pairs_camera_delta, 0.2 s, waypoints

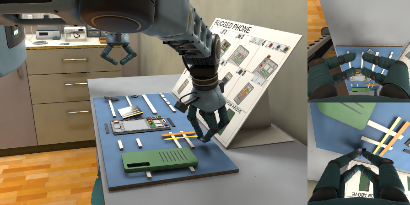R 142 73 733, 16 85 50, -58 -33 74, 9, tips 18 -10 131, 19 16 132, -19 6 130, -19 -5 130. L -130 -132 1071, 3 98 18, 97 -7 24, 12, tips 19 14 109, 19 -14 109, -19 -14 109, -19 14 109. Base. Camera 384, 2 -93 -36

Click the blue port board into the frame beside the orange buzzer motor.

R: position x=-32 y=-13 z=+9 rotation rx=-0.4 ry=+2.6 rz=+1.0 grip=-9 thumb thumb_x=+0 thumb_y=+14 thumb_z=-7 index index_x=+0 index_y=-22 index_z=-10 middle middle_x=+0 middle_y=-15 middle_z=-8 ring ring_x=+0 ring_y=+15 ring_z=-8 | L: position x=+0 y=+0 z=+0 rotation rx=+0.1 ry=+0.0 rz=+0.0 grip=+1 thumb thumb_x=+0 thumb_y=+0 thumb_z=+0 index index_x=+0 index_y=+0 index_z=+0 middle middle_x=+0 middle_y=+0 middle_z=+0 ring ring_x=+0 ring_y=+0 ring_z=+0 | base forward=+0 left=+0 turn_left=+0.0
